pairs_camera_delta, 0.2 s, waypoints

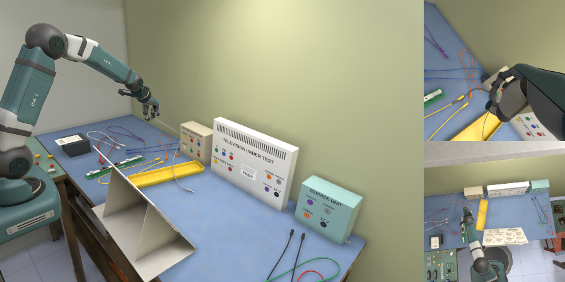R -278 -95 1258, -5 90 43, 50 -35 79, 0, tips 19 38 107, 22 51 108, 7 45 63. Base. Camera 720, 5 -90 -43

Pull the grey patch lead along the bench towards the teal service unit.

position x=+1 y=+0 z=+0 rotation rx=+0.0 ry=-0.5 rz=+0.2 thumb thumb_x=-1 thumb_y=+7 thumb_z=-3 index index_x=-1 index_y=-6 index_z=-4 middle middle_x=+0 middle_y=+0 middle_z=+1 | base forward=+1 left=+0 turn_left=+0.0
